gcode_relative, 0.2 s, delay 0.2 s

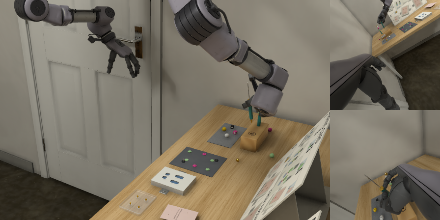R 300 -408 149, 10 83 -55, 98 -17 -8, 0, tips 15 34 108, 22 55 110, 5 44 65, -12 42 57, -28 39 52. L 160 156 136, 0 0 -100, -50 86 0, 96, tips 15 12 123, 26 -105 124, 5 -106 125, -16 -106 122, -40 -102 103. Base. Camera -699 -1166 699, 58 70 -42, 77 -64 1

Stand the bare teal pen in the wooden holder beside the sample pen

T1 G91 G1 X0.0 Y-4.0 Z-5.5 A1.7 B1.6 C-1.5 S0.0
T1 M100 (ring) 0.0 -0.2 1.1
